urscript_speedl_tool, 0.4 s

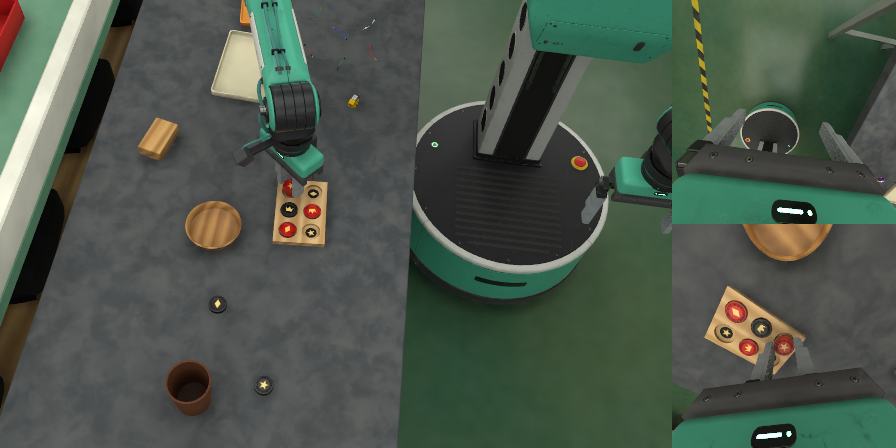R -6 1093 733, 0 100 0, -69 1 73, 29. L 501 916 573, 0 100 0, -99 0 10, 110. Camera 1129, 6 86 51, 100 -7 0

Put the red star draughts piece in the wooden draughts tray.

speedl(in_tool([0.001, -0.001, 0.024, 0.00, 0.00, 0.00]), a=5) # right
rq_move(206) # right
speedl(in_tool([0.000, -0.001, 0.000, 0.00, 0.00, 0.00]), a=5) # left
rq_move(0) # left
